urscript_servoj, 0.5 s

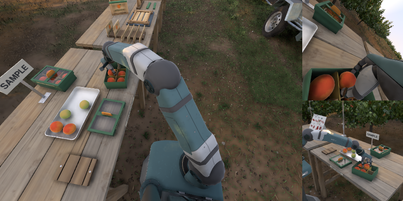R joints -49 42 69 32 -10, 519 546 68, 9 -6 -99, 54 84 0, 31, tips 15 13 124, 15 75 125, 6 44 65. Torso joints 476. Base. Camera 8 185 594, 53 9 -84, 17 -98 0
servoj([-0.8582, 0.7334, 1.1974, 0.5581, -0.1728])
rq_move(173)
set_thumb([0.015, 0.013, 0.124])
set_index([0.015, 0.075, 0.125])
set_middle([0.006, 0.044, 0.065])
set_torso([0.476])
set_base([0.000, 0.000, 0.0000])

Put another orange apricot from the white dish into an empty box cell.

servoj([-0.8618, 0.6896, 1.1675, 0.6340, -0.1670])
rq_move(143)
set_thumb([0.015, 0.008, 0.124])
set_index([0.015, 0.085, 0.125])
set_middle([0.006, 0.044, 0.071])
